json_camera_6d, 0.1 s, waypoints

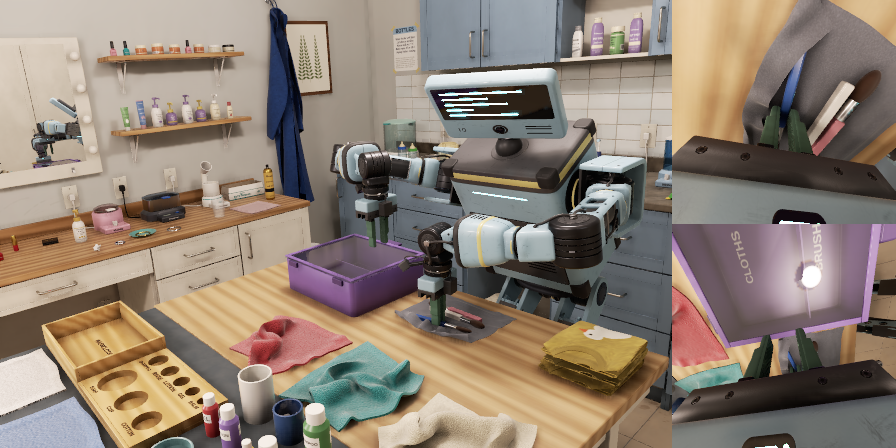R 115 45 1430, 7 96 28, 77 -23 60, 33. L 255 235 1311, 7 96 27, 64 -25 73, 13. Base. Camera 619, -7 -96 -27
{"right": {"position": [0.115, 0.045, 1.430], "rotation": [-0.639, -0.171, 0.750, 0.766, -0.232, 0.599], "gripper": 0.033}, "left": {"position": [0.255, 0.235, 1.311], "rotation": [-0.765, -0.124, 0.632, 0.640, -0.250, 0.726], "gripper": 0.013}, "base": [0.000, 0.000, 0.000]}

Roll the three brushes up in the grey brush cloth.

{"right": {"position": [0.115, 0.045, 1.429], "rotation": [-0.633, -0.166, 0.756, 0.770, -0.231, 0.594], "gripper": 0.033}, "left": {"position": [0.255, 0.234, 1.311], "rotation": [-0.757, -0.127, 0.641, 0.650, -0.249, 0.718], "gripper": 0.010}, "base": [0.000, 0.000, 0.000]}
